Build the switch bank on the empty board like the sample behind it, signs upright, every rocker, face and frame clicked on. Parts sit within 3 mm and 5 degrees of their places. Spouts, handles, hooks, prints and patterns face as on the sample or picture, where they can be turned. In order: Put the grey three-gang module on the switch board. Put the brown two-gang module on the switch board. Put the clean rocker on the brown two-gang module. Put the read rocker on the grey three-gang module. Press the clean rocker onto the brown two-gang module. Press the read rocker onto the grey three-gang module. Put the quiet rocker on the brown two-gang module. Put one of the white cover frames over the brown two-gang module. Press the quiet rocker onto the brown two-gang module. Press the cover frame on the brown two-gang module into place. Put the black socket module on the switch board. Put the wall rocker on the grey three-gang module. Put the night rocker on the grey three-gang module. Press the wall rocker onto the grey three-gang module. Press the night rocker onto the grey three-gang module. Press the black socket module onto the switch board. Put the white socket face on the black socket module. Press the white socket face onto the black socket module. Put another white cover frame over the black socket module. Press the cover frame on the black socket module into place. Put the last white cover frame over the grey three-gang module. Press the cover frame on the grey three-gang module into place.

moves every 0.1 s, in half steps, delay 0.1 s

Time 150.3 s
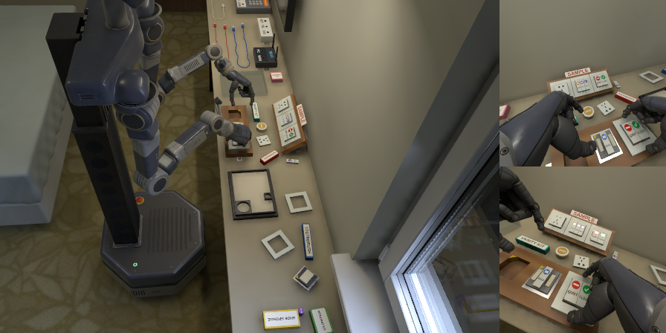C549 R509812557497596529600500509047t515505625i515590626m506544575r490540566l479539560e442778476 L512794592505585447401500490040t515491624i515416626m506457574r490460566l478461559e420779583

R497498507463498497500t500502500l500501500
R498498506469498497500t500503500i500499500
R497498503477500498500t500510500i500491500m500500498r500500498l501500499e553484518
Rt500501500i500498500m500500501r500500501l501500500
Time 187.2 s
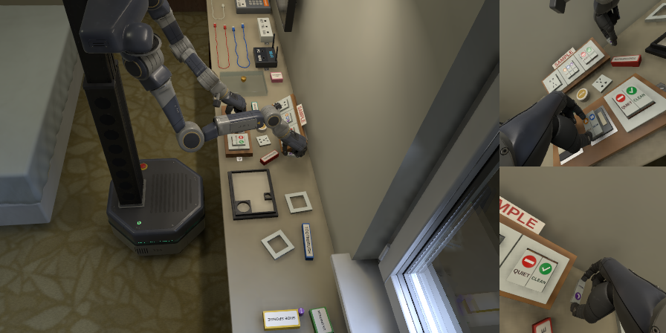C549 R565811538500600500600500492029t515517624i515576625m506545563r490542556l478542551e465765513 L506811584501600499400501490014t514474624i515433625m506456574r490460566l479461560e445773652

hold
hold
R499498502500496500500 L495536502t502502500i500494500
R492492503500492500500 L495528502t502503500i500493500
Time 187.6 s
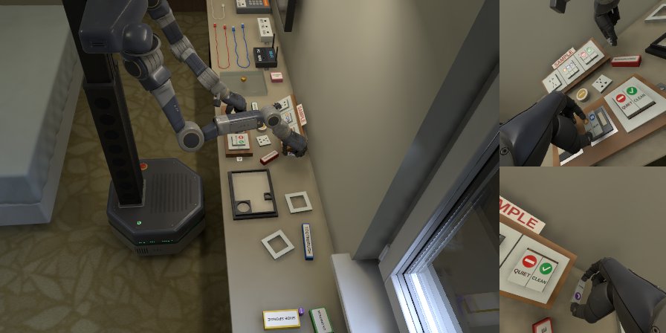C549 R564811538500600500600500493029t515517624i515576625m506545563r490542556l478542551e465766513 L506811584501600498400501490015t514475624i515433625m506456574r490460566l479461560e445773652

R483486506500484500500 L495514502t502503501e503498503
R475482510500474500500 L496498505502500501500t502508501i499488501
R466476511500468500500 L498478512496500499500t502519501i499478501
R461470513500464500500e480500480 L499462521488500498500t501518500
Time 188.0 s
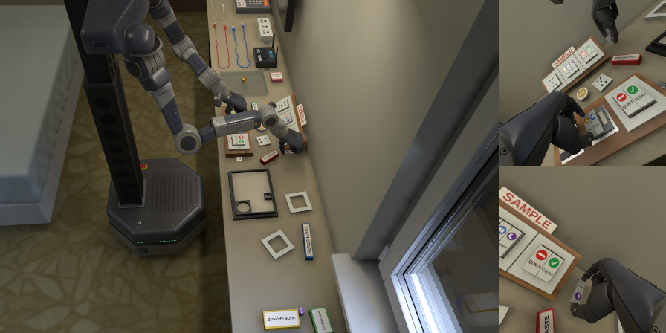C549 R560808540500600500599500511029t515517624i515576625m506545563r490542556l478542551e460767511 L506809585500600498400500491029t516483625i515420625m506456574r490460566l479461560e444773653

R458470514500462500500 L499458536480500497500t499509500i500494500
R460474515500462500500 L501466548474500496500t498501500i500502500
R460480515500464500500 L505472555469500497500i500504500e373524463
R463484514500464500500 L508474559467500498500
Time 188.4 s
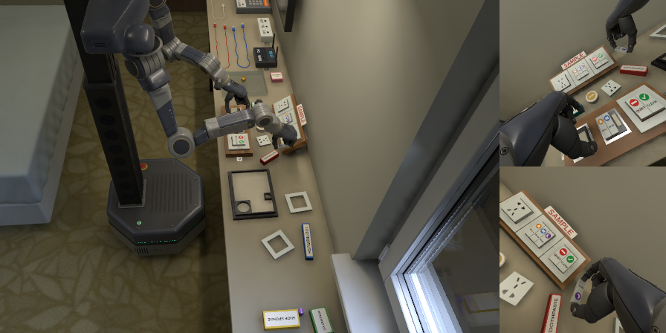C549 R551802543500600500592500538029t515517624i515576625m506545563r490542556l478542551e456768507 L507802593501598479400499491040t515491625i515415625m506456574r490460566l479461560e424778652

R463486514499464502500 L510474564467498496500e389502381
R463486512499462502500 L510474564468498494500e434492402
R465488513500462500500 L504482557472500496500
R466492515500462500500 L505484549475500497500
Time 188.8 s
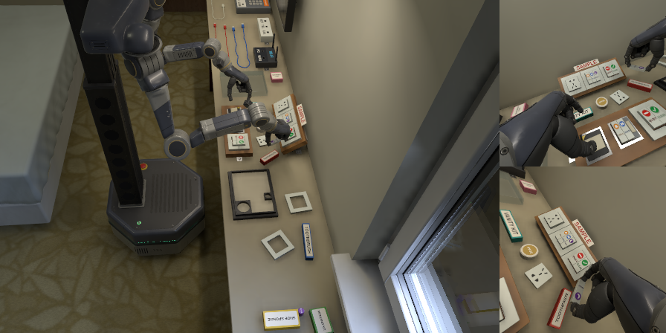C549 R543799545500600499578500563029t515517624i515576625m506545563r490542556l478542551e454767505 L509796605504590456401500490040t515491625i515416625m506456574r490460566l479461560e408777632

R466494517500462500500 L502488533482500497500
R466496517500462500500 L500492522488500498500
R465498514500462500500 L498496510
R465498513502464501500e505490487
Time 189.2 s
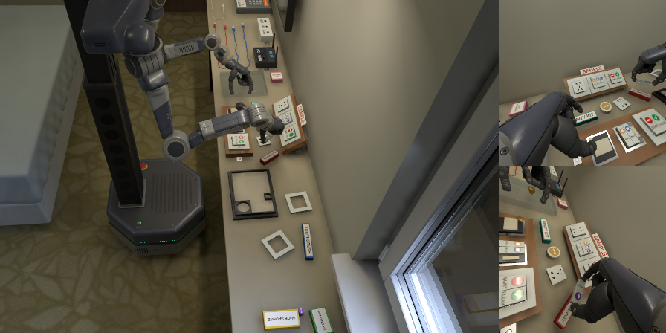C549 R536799549500600499556501583029t515517624i515576625m506545563r490542556l478542551e453767503 L510794610506585447401500490040t515491625i515416625m506456574r490460566l479461560e408777630

R467498513502464501500
R469500514499462502500
R471500515500462500500
R473500515500462500500
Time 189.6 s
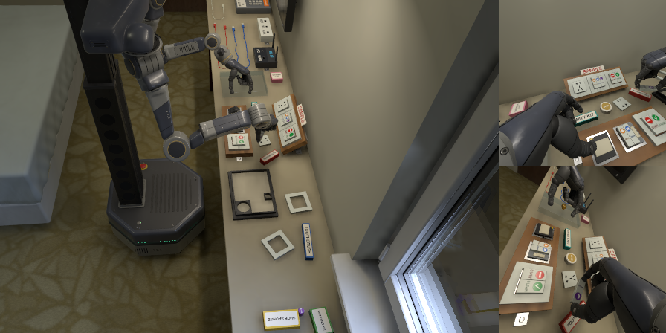C549 R530799552500600500531500595029t515517624i515576625m506545563r490542556l478542551e455765501 L510794610505585447401500490040t515491625i515416625m506456574r490460566l479461560e408777630

R473498515500462500500
R471498515500462500500
R473500515500464500500
R475500516500464500500
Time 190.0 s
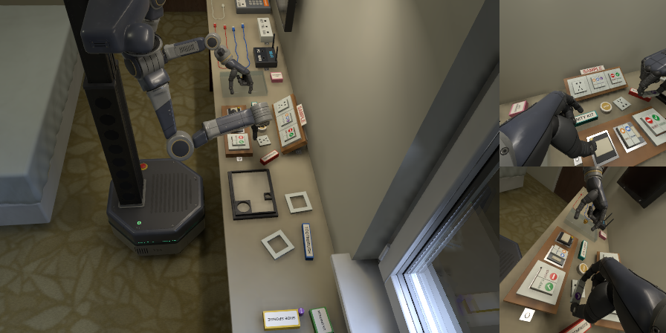C549 R524799555500600500502500600029t515517624i515576625m506545563r490542556l478542551e458763501 L510794610505585447401500490040t515491625i515416625m506456574r490460566l479461560e408777630

R475498516500462500500
R477498517499462502500
R479500516499462502500
R479500516500462500500t502517497r500501499e528484500
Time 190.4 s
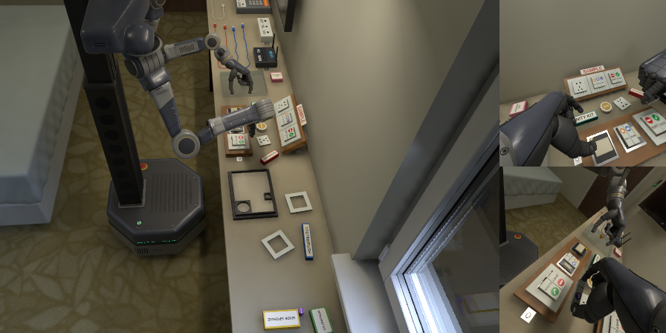C549 R519799558500600499473501596029t515517624i515576625m506545563r490542556l478542551e463760501 L510794610505585447401500490040t515491625i515416625m506456574r490460566l479461560e408777630

R479498516500464500500e528484500
R479498516500464500500e528484504
R481500516500462500500
R484500515500462500500
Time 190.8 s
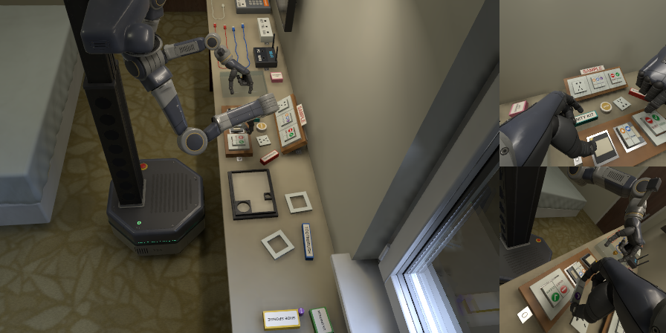C549 R515799562500600499447501585029t516517624i515576625m506545563r490543556l478542551e469757502 L510794610505585447401500490040t515491625i515416625m506456574r490460566l479461560e408777630

R484498515500462500500
R484500515500464500500
R485500516500464500500
R485498516500462500500
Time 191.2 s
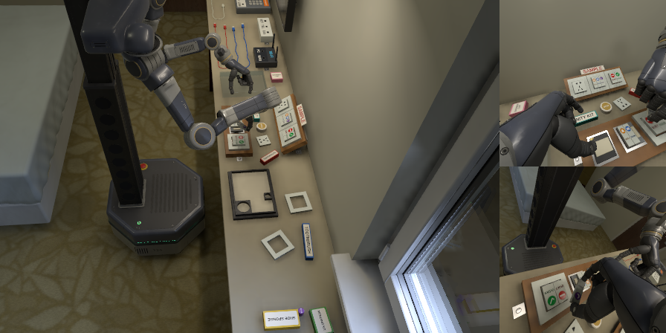C549 R512799565500600499425501566029t516517624i515576625m506545563r490543556l478542551e475754505 L510794610505585447401500490040t515491625i515416625m506456574r490460566l479461560e408777630

R485498518500462500500
R487500517500462500500
R487502517500464500500
R487504517500464500500e532474518
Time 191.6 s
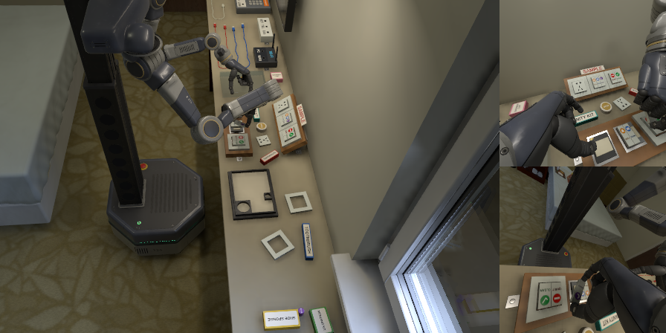C549 R510799569500600500409500542029t516517624i515576625m506545563r490543556l478542551e481751510 L510794610505585447401500490040t515491625i515416625m506456574r490460566l479461560e408777630

R487510517500462500500e537466516
R490516515500462500500e531474525
R490522515500464500500e522488532
R490524515502464501500
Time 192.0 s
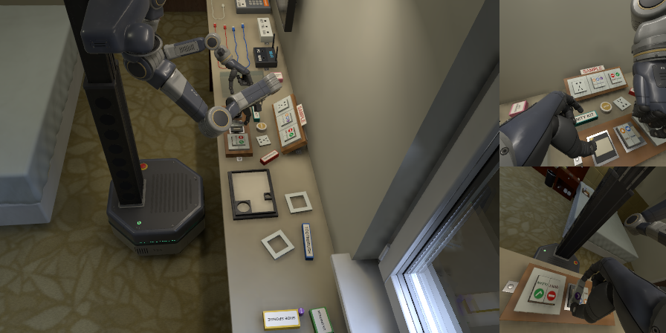C549 R508803572500600499401500515029t516517624i515576625m506545563r490543556l478542551e487746515 L510794610505585447401500490040t515491625i515416625m506456574r490460566l479461560e408777630

R490522515500466500500
R491520512500470500500
R493514508500480500500
R496508505500488500500
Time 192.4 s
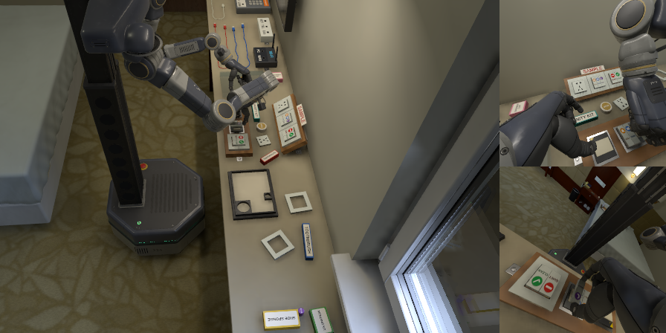C549 R506807575500600500400500493029t516517624i515576625m506545563r490543556l478542551e490746521 L510794610505585447401500490040t515491625i515416625m506456574r490460566l479461560e408777630

hold
R497500501
hold
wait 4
R501502496501498498500
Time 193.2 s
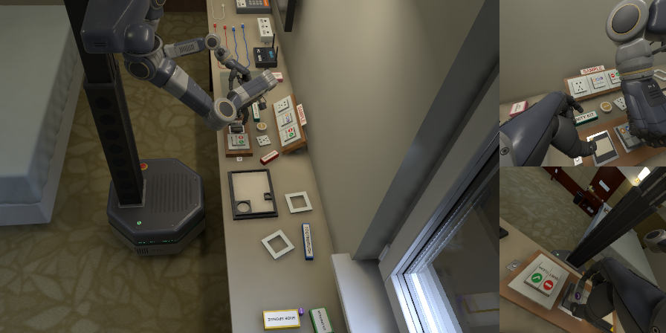C549 R506808575500600500400500490029t516517624i515576625m506545563r490543556l478542551e490746522 L510794610505585447401500490040t515491625i515416625m506456574r490460566l479461560e408777630

R507504492501496498500
R505504493
R501506498
R497510501
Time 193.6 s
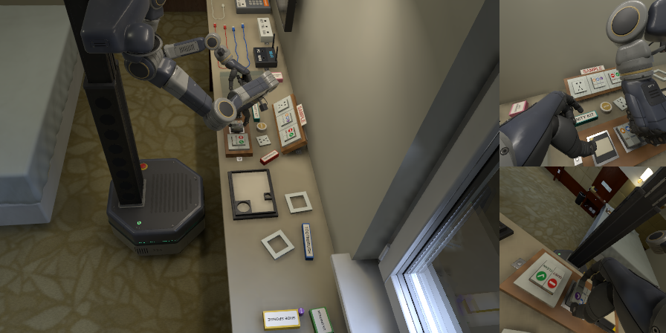C549 R508809574500600500401500489029t516517624i515576625m506545563r490543556l478542551e490746522 L510794610505585447401500490040t515491625i515416625m506456574r490460566l479461560e408777630

R497512501
R497512501
R497510501
R497508501
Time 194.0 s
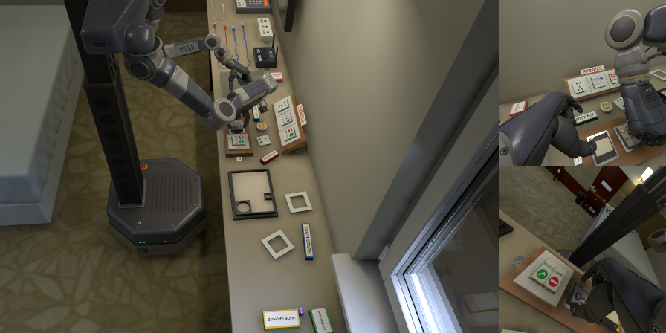C549 R507812575500600500401500489029t516517624i515576625m506545563r490543556l478542551e489746523 L510794610505585447401500490040t515491625i515416625m506456574r490460566l479461560e408777630

R497506501
Rt500517497
R500500500
hold
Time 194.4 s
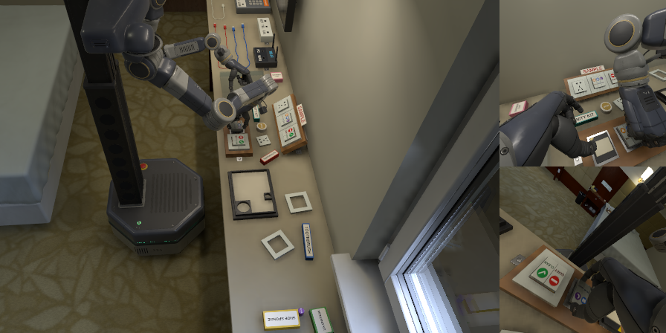C549 R507813575500600500401500489029t515517624i515576625m506545563r490543556l478542551e489747523 L510794610505585447401500490040t515491625i515416625m506456574r490460566l479461560e408777630

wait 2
Rt500509499i500491499
Rt501500500i500499500
Rt500498500i500501500
Rt500497500i501502500
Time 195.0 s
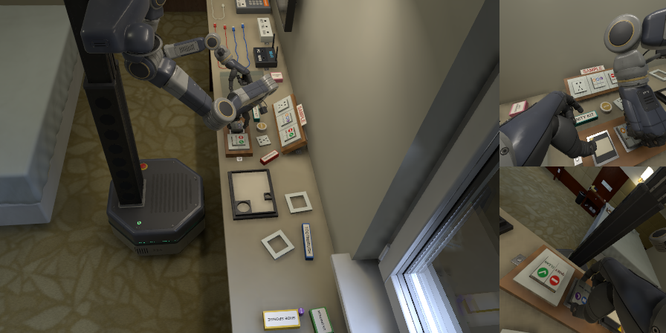C549 R508813575500600500401500489031t516516624i515577626m506545563r490543556l478542551e489747523 L510794610505585447401500490040t515491625i515416625m506456574r490460566l479461560e408777630

Rt500497500i501503500
Rt500495500i500506500m500499503r500499502l500499501
Rm500499506r500498506l501497503
Rr500499504l500498504
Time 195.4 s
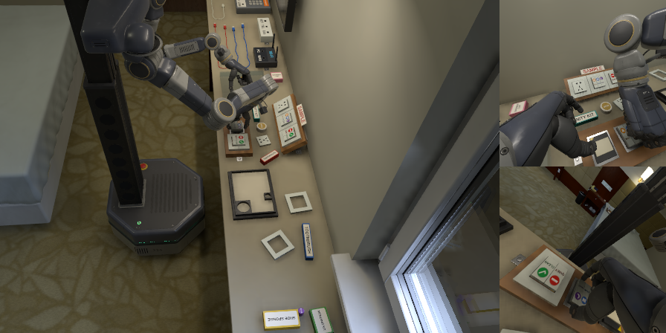C549 R508813575500600500401500489037t515511624i515582626m506544564r490542557l478542551e489747523 L510794610505585447401500490040t515491625i515416625m506456574r490460566l479461560e408777630

Rm500500506r500497504l501499506
Rm500500506r500499505l501499505
R498496499
R498490499r500501503l500500502
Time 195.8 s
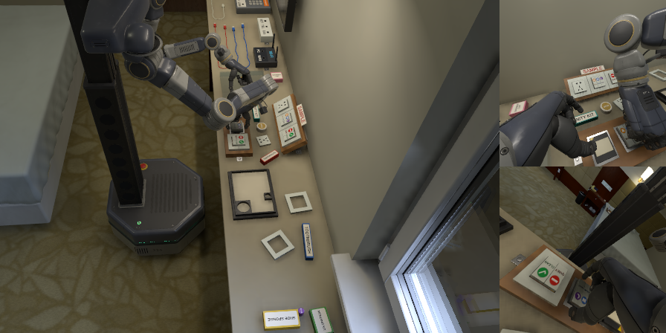C549 R508813575500600500401500489040t516509624i515584626m506543572r490539563l479539558e489747523 L510794610505585447401500490040t515491625i515416625m506456574r490460566l479461560e408777630

R497486501
R497482501r500500501l500500501
R498484499500502500500t500508500i500492500r500500501
R497492497t500512500i500489500
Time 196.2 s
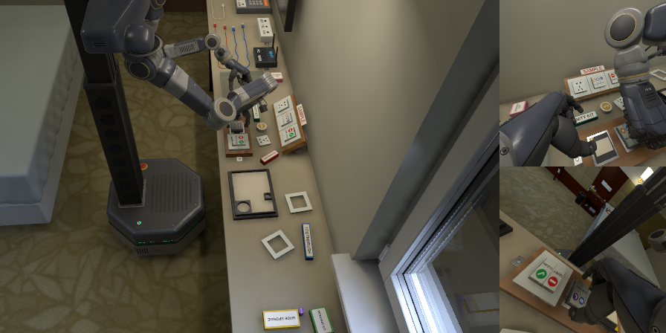C549 R508809575501600500401501489039t516509624i515584626m506543574r490540565l478539559e490746522 L510794610505585447401500490040t515491625i515416625m506456574r490460566l479461560e408777630

R497500497500502500500i500488500
R496500499500502500500t500510500i500490500
R498500499t500507500i500494500
Rt500502500i500496500
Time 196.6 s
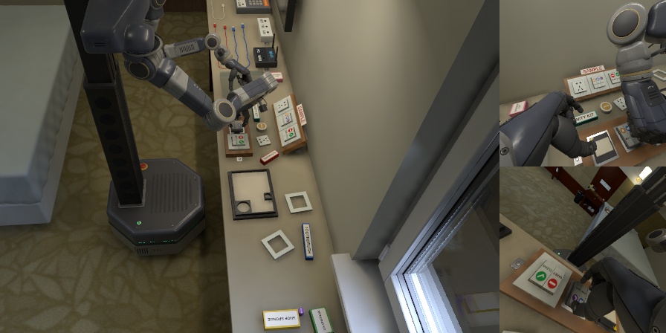C549 R507809574500600500400500491019t515523625i515570626m506543574r490540566l479539560e489746522 L510794610505585447401500490040t515491625i515416625m506456574r490460566l479461560e408777630

hold
Rt500504499i501493499r500500499l500500499
Rt500502500i500499500r500500501l501500500
Rt500505499i500495499r500500499
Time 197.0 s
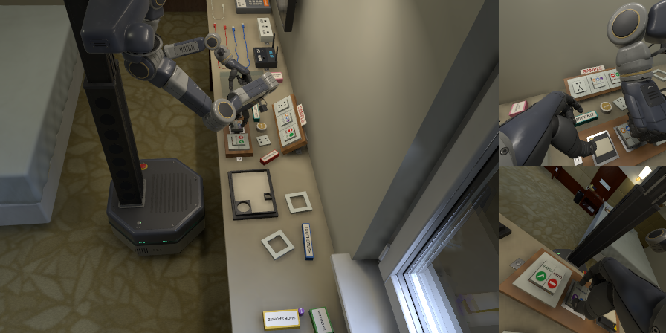C549 R507809574500600500400500491013t516527624i516565625m506543574r490540566l479539559e489746522 L510794610505585447401500490040t515491625i515416625m506456574r490460566l479461560e408777630

Rt499500500i499503500r500500501
R497500501
R497504501
R498510499
R498516499
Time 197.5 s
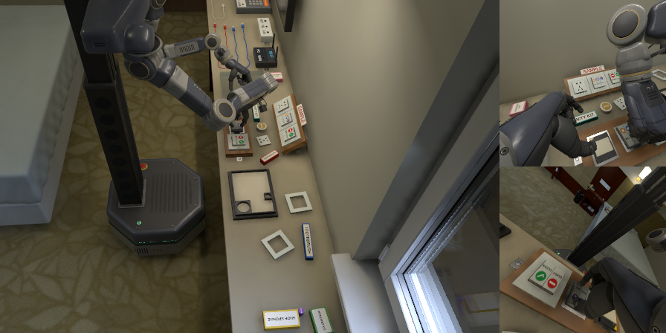C549 R507810574500600500400500491014t515527624i515567625m506543574r490540566l479539560e489747522 L510794610505585447401500490040t515491625i515416625m506456574r490460566l479461560e408777630

R498522499e502500505
R498528499
R500534500
R500538500t501506499i501495499m500500499r500500499l500500499
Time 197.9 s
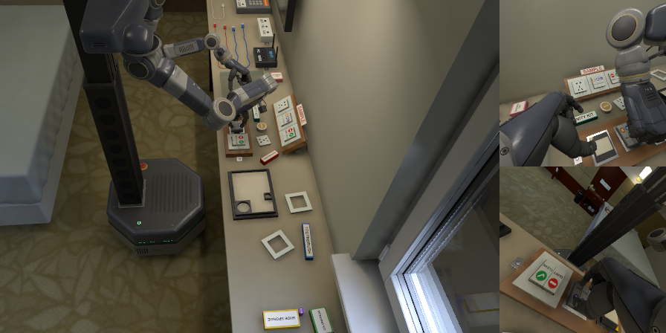C549 R507811574500600500400500490014t515526624i515567625m506543574r490540566l479539560e490746522 L510794610506585447401500490040t515491625i515416625m506456574r490460566l479461560e408777630

R500540500t501513497i502488497m500500497r500500497l500500498
Rt502521494i503480494l500500497
Rt503529490i504473490m500500497r500500497
Rt503530489i504474490m500500497r500500497l501501497
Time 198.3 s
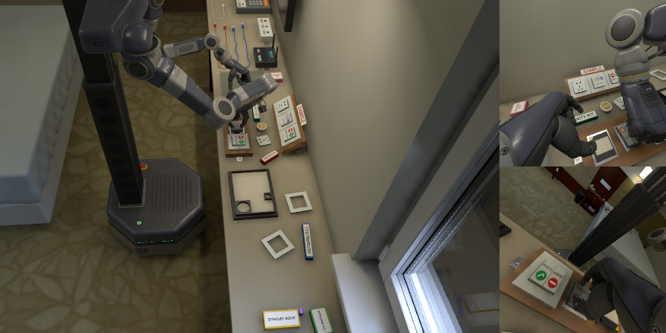C549 R508811575502600500400502491004t515531622i517556622m506543571r490540564l479539557e490746523 L509794610506585447401500490040t515491625i515416625m506456574r490460566l479461560e408777631

Rt499492503i497517506m500500502r500500502l500500502
R482528497t499483505i496525508m500500505r500501503l500500502 L496498505
R482522497t499480506i496522506l500499502 L494498517
R488514498t499480505i496521505r500500502l500500502 L495498541
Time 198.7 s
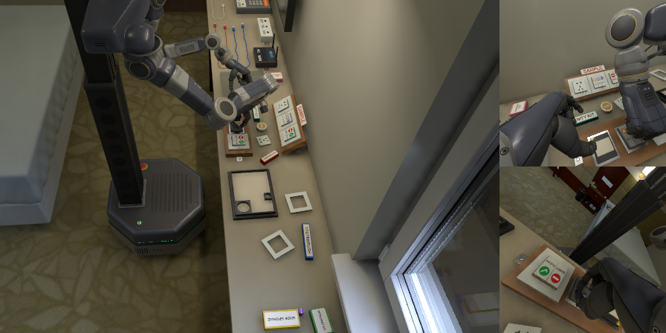C549 R508811575503600500400503490002t516532622i518555622m506543573r490540565l479539558e490746522 L510794611505585447400500490040t515491625i515416625m506456574r490460566l479461560e408777630

R494500498500502504500t499482504i496520504 L496500567
R501486503499508504500t500477502i496524502 L495500581
R501472509495514502500t500480499i497531499 L492500583
R499466515493520502500t500493499i500516499 L488498570
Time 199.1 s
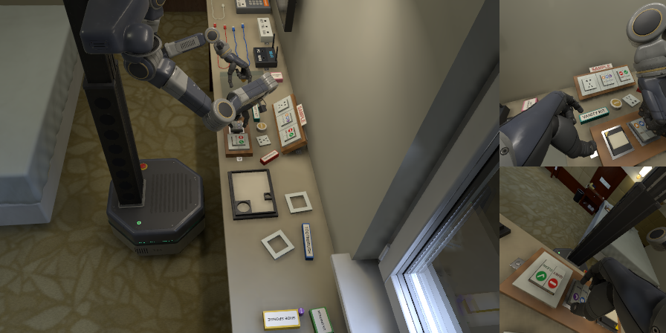C549 R508809575501600499400501494037t515510626i514580626m507544575r490540566l479539560e490746522 L509794626506585447401500490040t515491625i515416625m506456574r490460566l479461560e410778631

R497474518491526501500t500501499i502502500 L489498545
R501484520489532500500i502493501 L493500523
R503492520489536502500
R505496521489536502500e504496512
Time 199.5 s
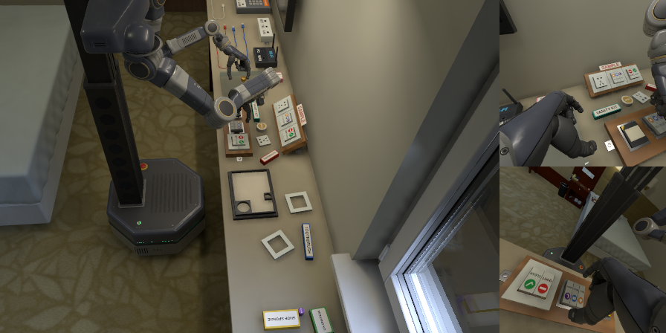C549 R508804579499600491401500516043t515508625i515587626m506544575r490540566l479539560e490746524 L507794635506585447401500490040t515491625i515416625m506456574r490460566l479461560e412778633

R504498523489536502500e504496512
R502500522490536503500e504498512
R502500522490534505500
R503500520490534505500
